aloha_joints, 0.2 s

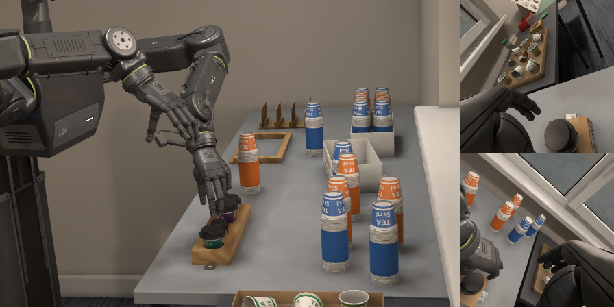R joints 135 59 -120 127 -101 69 -110, 471 -205 274, 0 0 -100, 100 0 0, 81, tips 13 -10 103, 18 89 104, 3 90 105, -11 90 102, -24 88 86. L joints 98 7 -110 91 68 -44 52, 505 -133 112, 0 0 -100, -69 73 0, 63, tips 12 -2 104, 20 -77 105, 6 -77 105, -8 -34 55, -18 -34 49. Torso joints 687. Base. Camera 1116 -1492 653, -36 89 -28, 93 36 -7
[1.709, 0.115, -1.914, 1.589, 1.180, -0.763, 0.908, 0.78, 0.012, -0.002, 0.104, 0.020, -0.077, 0.105, 0.006, -0.077, 0.105, -0.008, -0.034, 0.055, -0.018, -0.034, 0.049, 2.364, 1.021, -2.099, 2.219, -1.760, 1.204, -1.926, 1.00, 0.013, -0.010, 0.103, 0.018, 0.089, 0.104, 0.003, 0.090, 0.105, -0.011, 0.090, 0.102, -0.024, 0.088, 0.086, 0.687, 0.000, 0.000, 0.000]

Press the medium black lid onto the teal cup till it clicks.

[1.805, 0.254, -1.890, 1.797, 1.204, -0.814, 0.947, 0.79, 0.012, -0.001, 0.104, 0.020, -0.078, 0.105, 0.005, -0.078, 0.105, -0.008, -0.034, 0.055, -0.018, -0.033, 0.050, 2.365, 1.020, -2.098, 2.218, -1.759, 1.205, -1.927, 1.00, 0.013, -0.010, 0.103, 0.018, 0.089, 0.104, 0.003, 0.090, 0.105, -0.011, 0.090, 0.102, -0.024, 0.088, 0.086, 0.687, 0.000, 0.000, 0.000]
